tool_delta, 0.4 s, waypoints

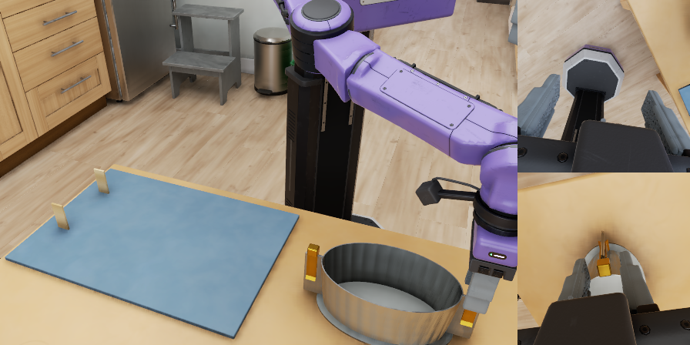R 288 501 450, 1 100 0, -38 0 -93, 36. L 427 240 723, 0 100 0, -91 0 -42, 94. Base. Camera 1349, -1 56 83, 100 1 0

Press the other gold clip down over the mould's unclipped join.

R500500484500500502500 L500500500 B500500500
